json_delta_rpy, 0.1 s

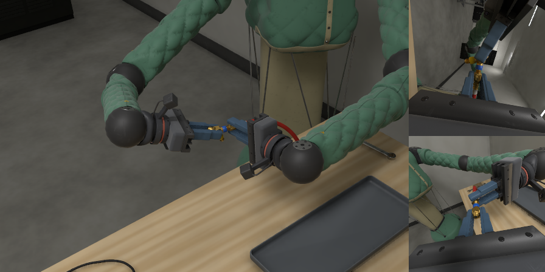R 806 -374 987, -26 91 -32, 96 28 1, 15. L 792 -329 989, -80 -59 -10, -9 -5 99, 15. Camera 1721 -398 1663, -80 0 -60, 4 100 -5

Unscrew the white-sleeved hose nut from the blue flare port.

{"right": {"position": {"x": 0.0, "y": -0.1, "z": 0.0}, "grip": 0.00}, "left": {"position": {"x": 0.0, "y": -0.1, "z": 0.0}, "grip": 0.00}}
